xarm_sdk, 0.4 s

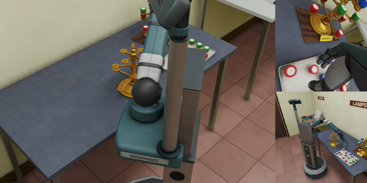R 65 -665 135, -10 18 -98, 12 -97 -19, 44, tips 15 17 125, 24 76 126, 6 76 126. Base. Camera -133 994 1240, 17 -73 -66, -97 -22 0
arm.set_servo_cartesian([64.7, -664.7, 135.2, -169.2, 4.2, 8.0])
arm.set_gripper_position(392)
arm.move_thumb(14.9, 17.0, 124.5)
arm.move_index(23.8, 76.3, 125.9)
arm.move_middle(6.4, 76.3, 125.8)
base.move(0.0, 0.0, 0.0)

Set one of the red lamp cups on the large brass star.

arm.set_servo_cartesian([52.3, -690.6, 116.5, -169.7, 12.5, 22.9])
arm.set_gripper_position(391)
arm.move_thumb(14.8, 17.2, 124.5)
arm.move_index(23.8, 76.1, 125.8)
arm.move_middle(6.4, 76.2, 125.8)
